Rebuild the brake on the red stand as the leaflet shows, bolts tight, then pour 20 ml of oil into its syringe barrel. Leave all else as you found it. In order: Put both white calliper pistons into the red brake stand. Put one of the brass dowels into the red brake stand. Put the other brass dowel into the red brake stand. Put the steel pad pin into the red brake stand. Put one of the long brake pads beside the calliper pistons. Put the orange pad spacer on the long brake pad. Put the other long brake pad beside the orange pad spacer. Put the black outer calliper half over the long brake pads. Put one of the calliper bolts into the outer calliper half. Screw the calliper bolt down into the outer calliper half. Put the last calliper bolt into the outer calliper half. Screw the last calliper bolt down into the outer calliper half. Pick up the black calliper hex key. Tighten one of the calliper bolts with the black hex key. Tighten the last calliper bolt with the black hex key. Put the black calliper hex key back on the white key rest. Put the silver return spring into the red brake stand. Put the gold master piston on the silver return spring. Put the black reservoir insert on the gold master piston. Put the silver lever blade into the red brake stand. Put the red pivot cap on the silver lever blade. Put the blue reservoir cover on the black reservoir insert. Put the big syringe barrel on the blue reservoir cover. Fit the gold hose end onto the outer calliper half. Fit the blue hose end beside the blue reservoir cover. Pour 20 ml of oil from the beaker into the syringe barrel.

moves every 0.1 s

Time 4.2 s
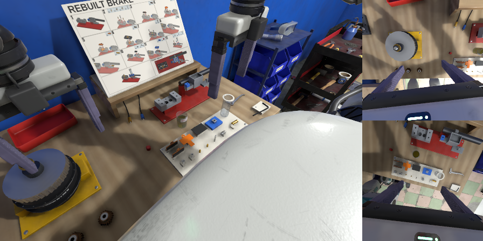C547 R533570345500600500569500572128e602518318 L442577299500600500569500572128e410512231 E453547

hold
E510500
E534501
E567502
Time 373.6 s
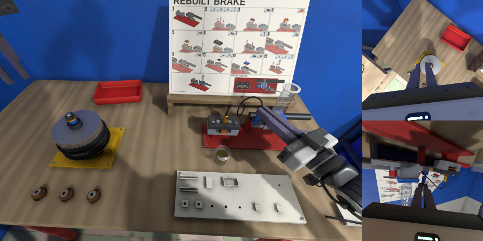C548 R559588336454500589411500454006e621584208 L415553324481597518571500571016e381497254 E500548

R500501500
R500500500500500500500
hold
R500503500
R500506500
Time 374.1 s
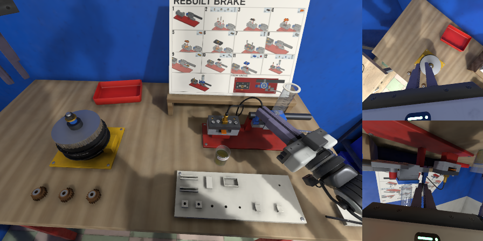C549 R559589336454500589411500454007e621585208 L415553324481597518571500571016e381497254 E500548

R500507500
R500509500
R500512500
R500515501
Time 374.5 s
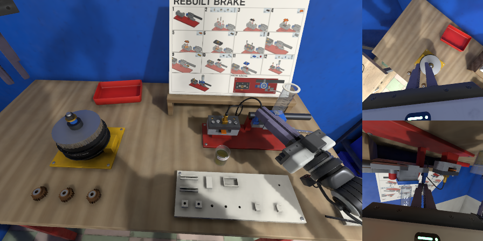C548 R559589337454497589411501454007e619586208 L415553325481597518571500571016e381497254 E500548

R500518501
R501521501
R501524500
R500525501
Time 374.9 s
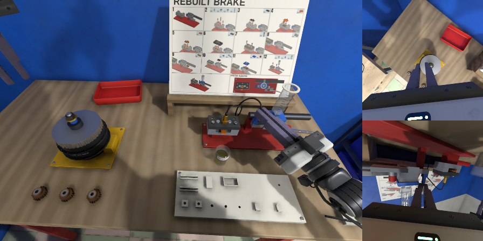C548 R559589337454494589411501454007e618588208 L415553325481597518571500571016e381497254 E500548

R500527501
R500527500
hold
hold
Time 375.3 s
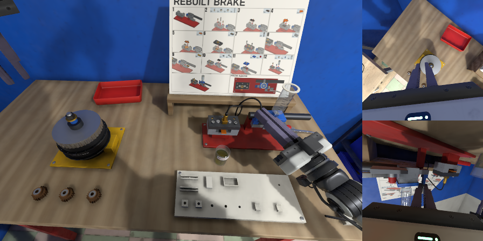C548 R559590337454493589411501454007e617588208 L415553325481597518571500571016e381497255 E500548

R500515501
R500506501
R500503500
hold
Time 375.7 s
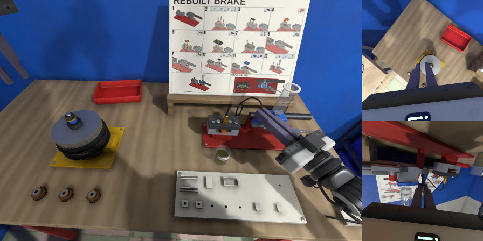C549 R559590336454499589411500454007e620586208 L415552324481597518571500571016e381497254 E500548

hold
hold
R500503500499500500510
hold
hold
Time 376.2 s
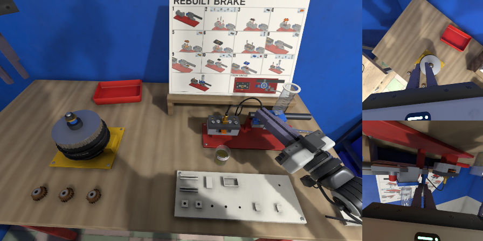C548 R559590336455499589411500455007e620586208 L415552325481597518571500571016e381497254 E500548

hold
hold
R500500500
R500500499
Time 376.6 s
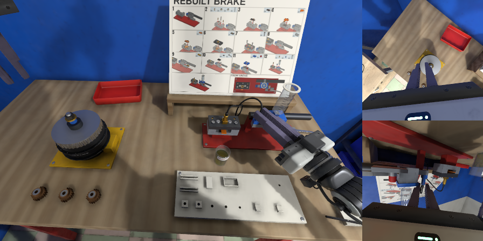C548 R559590336455500589411500455017e620586208 L415552324481597518571500571016e381497254 E500548

R502498497
R504496493
R505494487
R505493480
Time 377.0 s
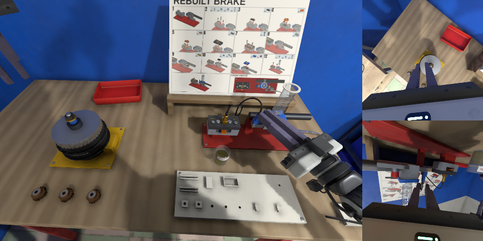C549 R561588332454500589411500454017e621583204 L415552324481597518571500571016e381497254 E500548

R502491474
R499489471e501484473
R498492481500500500500e501488483
hold
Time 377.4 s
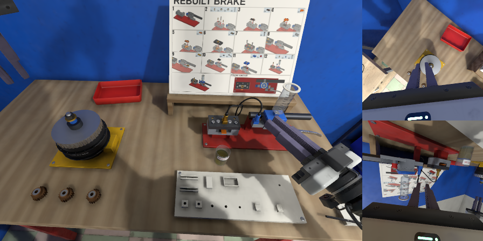C548 R560585323454500589411500454017e621577194 L415552324482597518571500571016e381497254 E500548

hold
R500501500
R499501498500500500540
R498503493498499498540
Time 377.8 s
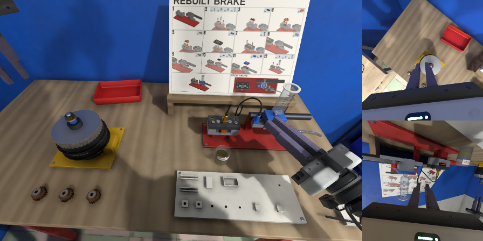C548 R560585322454501589411500454017e621577194 L415552324481597518571500571016e381497254 E500548

R495506487495497496540
R489510483492493493540
R484514482488491489540
R480516484485489486521e524462522
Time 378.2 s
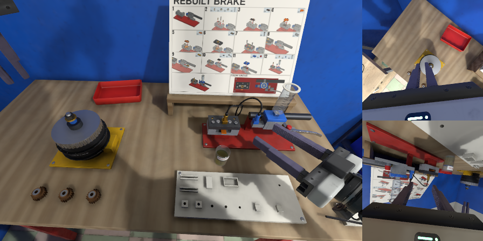C548 R556589316448516584416503447065e628565195 L415552324481597518571500571016e381497254 E500548

R478517485483487485500e523463533
R477518487481485483500e521467545
R477518488480485482500e519465557
R480515491483487484500e513455564
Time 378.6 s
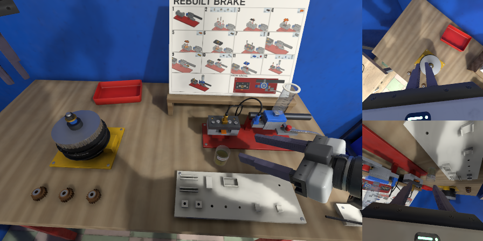C549 R545598309440555559432505427070e637550214 L415553324481597518571500571016e381497254 E500548

R486513494486489487500e504438566
R491512497487491488500e493427565
R490511499488491489500e482433561
R490509501490492491500e476448551
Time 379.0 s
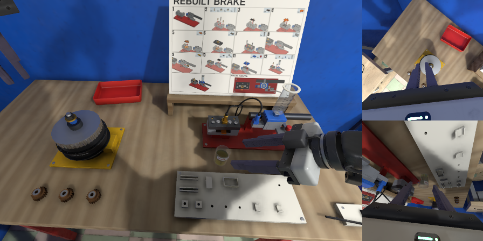C549 R540603308445574538443501418070e635522241 L415553324481597518571500571016e381497254 E500548

R494505501495495495500
hold
R501500500500500500500
hold
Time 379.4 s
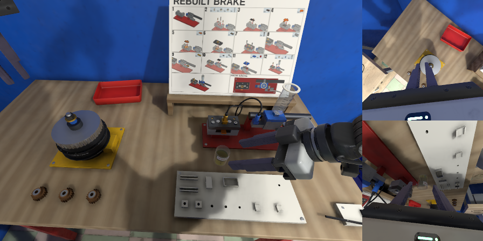C548 R539604308446577535446500416070e630515249 L415553324481597518571500571016e381497254 E500548

R500500500
R499501500500500499500
R495505502498502496500
R491508505496504493500
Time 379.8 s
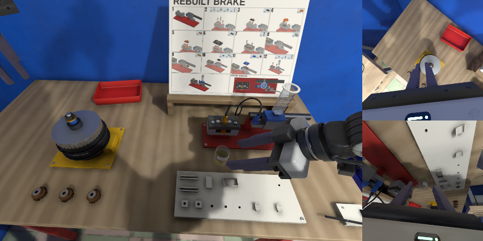C548 R538604309448578534445500417070e629514252 L415553325481597518571500571016e381497254 E500548

R489509506495505493500
R489510506495504494500
R488517508497502496500
R487523509
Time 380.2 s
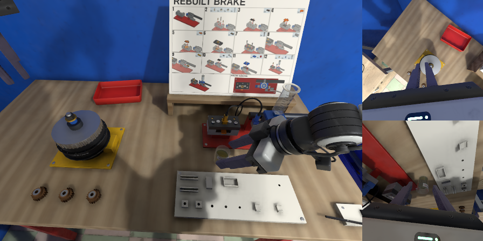C548 R533611312458585531440500420070e620511266 L415553324481597518571500571016e381497254 E500548

R488523508
R491518507e491511516
R495509504e493504509
Re498501502
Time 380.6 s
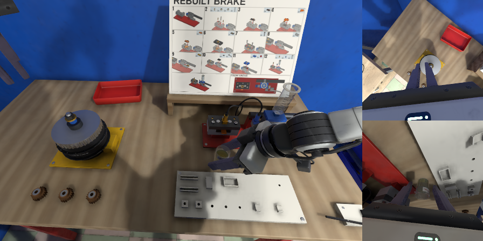C549 R529617314458585531440500420070e615516274 L415553324481597518571500571016e381497254 E500548

R501500500
hold
hold
R500500500500500500496
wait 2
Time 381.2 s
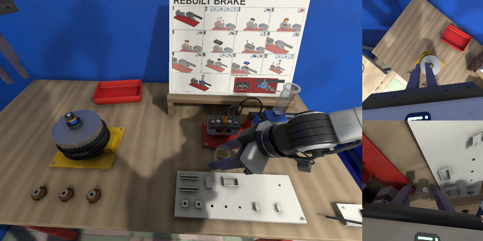C549 R529617314458585532440500420068e615516273 L415552324481597518571500571016e381497254 E500548

hold
R500500500500500500496
hold
R500500500500500500496
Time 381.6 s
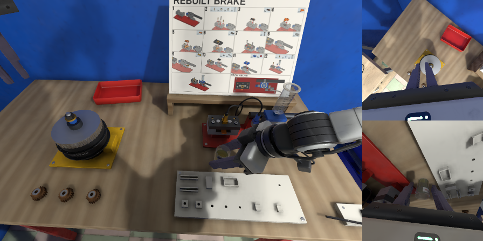C549 R529617314458585532440500420062e615516273 L415552324481597518571500571016e381497254 E500548

hold
R500500500500500500496
hold
R500500500500500500496
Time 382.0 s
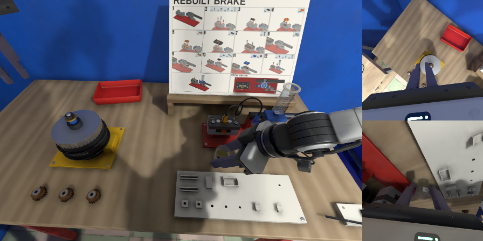C549 R529617314458585532440500420054e615516273 L415552324481597518571500571016e381497254 E500548

hold
R500500500500500500496
hold
R500500500500500500496
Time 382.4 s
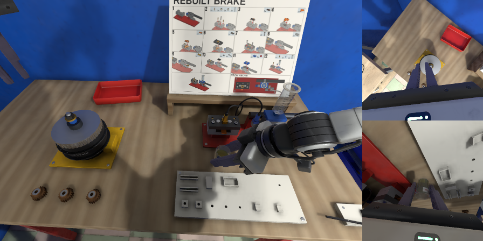C549 R529617314458585532440500420046e615516273 L415552324481597518571500571016e381497254 E500548

hold
R500500500500500500496
hold
hold
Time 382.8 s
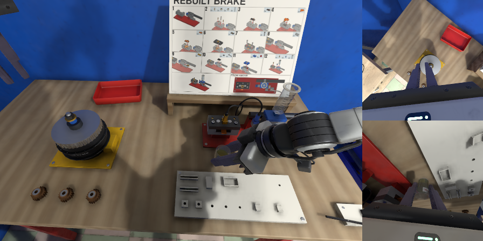C549 R529617314458585532440500420041e615516273 L415552324481597518571500571016e381497254 E500548

R500494500
R500484500
R503474497500499500500
R508467493500497500500e502466478
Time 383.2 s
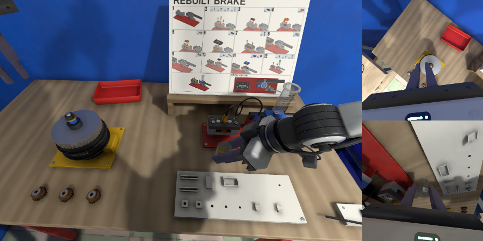C549 R530611314458585531441500420041e616510270 L415552324481597518571500571016e381497254 E500548

R513467493500494500500e503465472
R516470494500490499500e514485469
R517473495500488499500e528512468
R517473494500487500500e529525470
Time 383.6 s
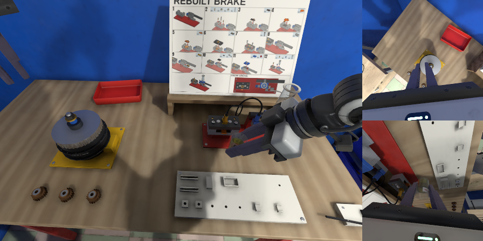C548 R536599312455585527449501414041e623505257 L415553324482597518571500571016e381497254 E500548

R522468495500483499500e525525471
R530459498500476497500e519520475
R537453504501472495500
R540452511502471493500
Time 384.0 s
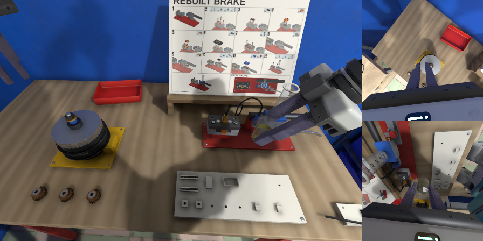C548 R549580311451586511482503402041e631513246 L415552324481597518571500571016e381497254 E500548

R541454520503470489500
R541458528504470484500
R539465536505471479500
R537473543506473474500e461472539
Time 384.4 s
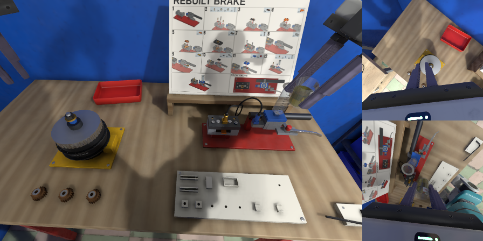C548 R567562321468595498527507404041e621502256 L415552324481597518571500571016e381497254 E500548

R533484545506477474500e462481537
R526498542505484478500e467489530
R518509532504491485500
R510516519503496491500
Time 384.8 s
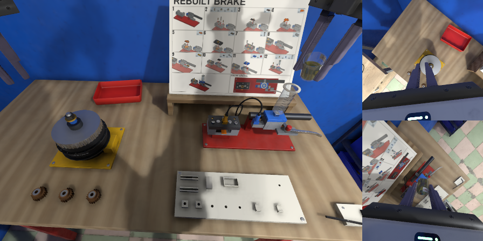C549 R577559336496600499551501414041e608497269 L415553324481597518571500571016e381497254 E500548

R505514509
R502507504
hold
hold
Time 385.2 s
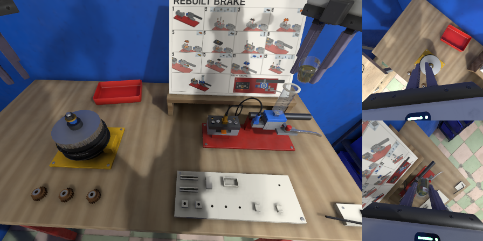C549 R579563340502600501553500415041e607498270 L415553324481597518571500571016e381497254 E500548

hold
hold
hold
hold
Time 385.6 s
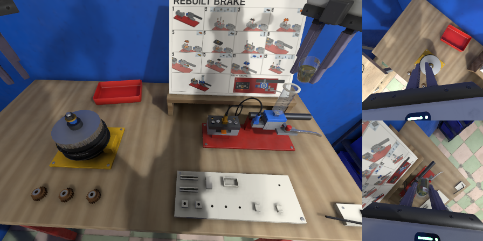C549 R579563340502600501553500415041e607497270 L415553324481597518571500571016e381497254 E500548

hold
hold
hold
R501503500502500496500
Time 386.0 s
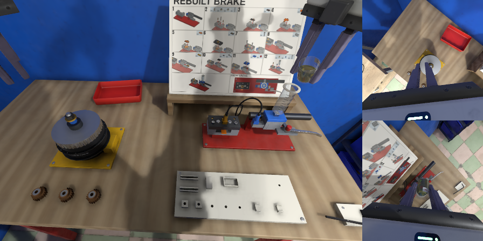C549 R579563340502600501553500415041e607497270 L415553324481597518571500571016e381497254 E500548

R501506501505500492500
R501506501506500491500
R502505501506500491500
R502504501506500491500
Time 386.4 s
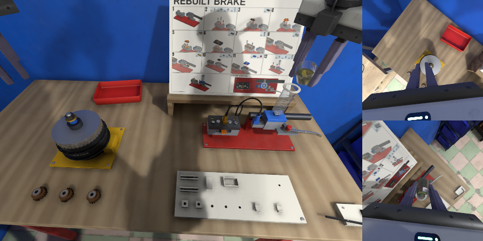C548 R580566341515599509553500415041e606495269 L415553324481597518571500571016e381497254 E500548

R501504501506500491500e499499500
R501502501505500492500e501503502
R502501501504500494500
R501500500503500495500
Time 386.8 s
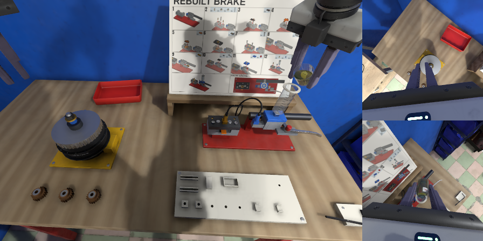C549 R581567341526595517553500415041e606495269 L415553324481597518571500571016e381497254 E500548

R500499500503500495500
R500499500503500495500e499501502
R501499500503500495500
R502500500503500495500e500503502
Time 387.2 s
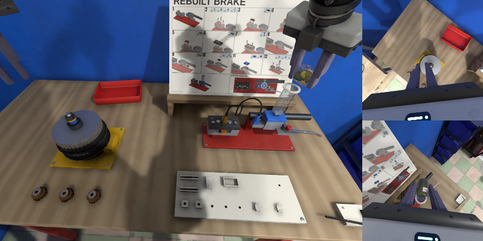C549 R581566341533592521553500415041e605494269 L415553324481597518571500571016e381497254 E500548

R500499501503500495500
R500499501503500495500e498501503
R501499500503500494500
R501500500503500495500
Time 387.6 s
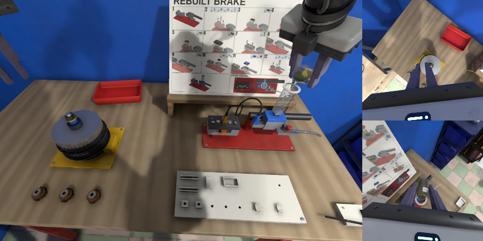C549 R581566341541588525553500415041e604494270 L415553324481597518571500571016e381497254 E500548

R500499500504500495500e498502503
R500499500504500495500
R501499500503500495500e499504504
R500499500
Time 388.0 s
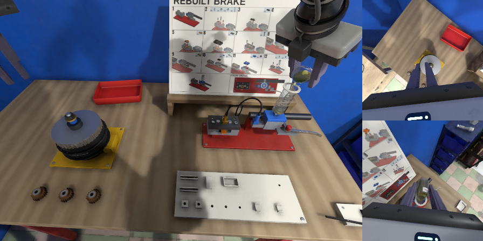C549 R581566342547583530553500415041e604495272 L415553324481597518571500571016e381497254 E500548

hold
hold
hold
hold
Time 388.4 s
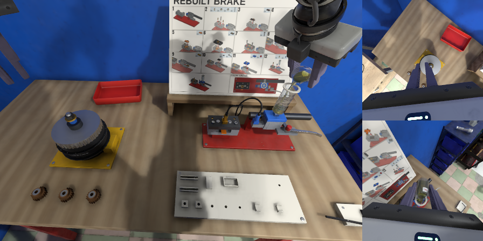C548 R581566341548583530553500415041e604495272 L415553324481597518571500571016e381497254 E500548

hold
hold
hold
hold
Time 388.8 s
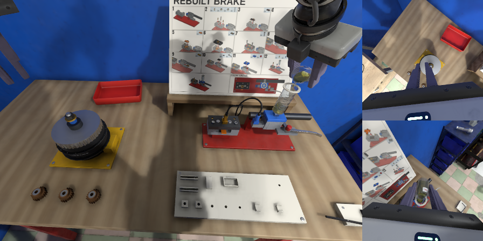C549 R581566341548583530553500415041e604495272 L415553324481597518571500571016e381497254 E500548

hold
hold
hold
hold
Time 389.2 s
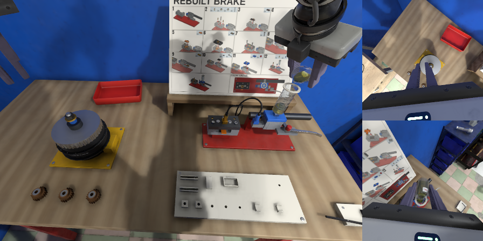C549 R581566342548583530553500415041e604495272 L415553324481597518571500571016e381497254 E500548

hold
hold
hold
hold
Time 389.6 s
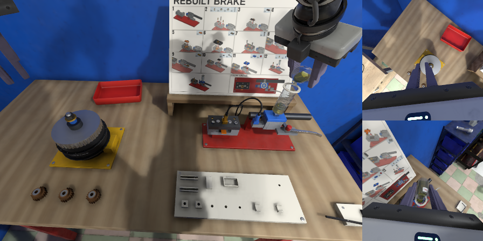C549 R581566341548583530553500415041e604495272 L415553324481597518571500571016e381497254 E500548

hold
hold
hold
hold
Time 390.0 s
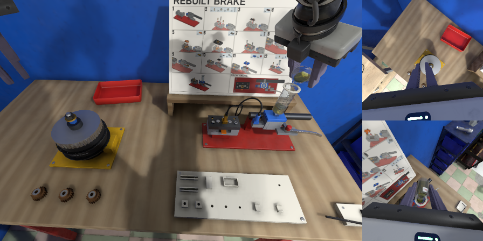C549 R581566341548583530553500415041e604495272 L415553324481597518571500571016e381497254 E500548

hold
hold
hold
hold
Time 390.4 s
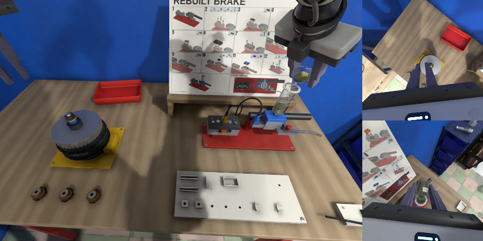C549 R581566341548583530553500415041e604495272 L415553324481597518571500571016e381497254 E500548

hold
hold
hold
hold
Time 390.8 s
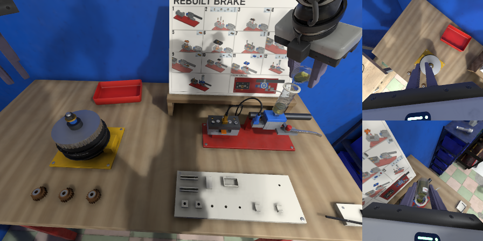C549 R581566341548583530553500415041e604495272 L415553324481597518571500571016e381497254 E500548

hold
hold
hold
hold
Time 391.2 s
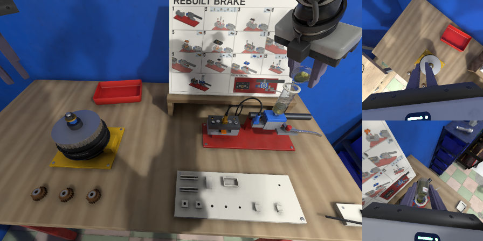C549 R581566341548583530553500415041e604495272 L415553324481597518571500571016e381497254 E500548

hold
hold
hold
hold
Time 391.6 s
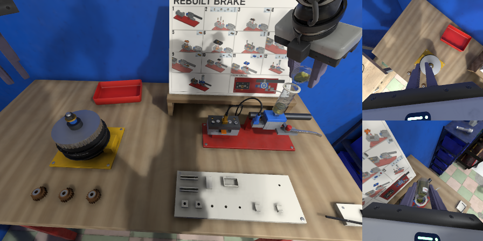C549 R581566341548583530553500415041e604495272 L415553324481597518571500571016e381497254 E500548

hold
hold
hold
hold
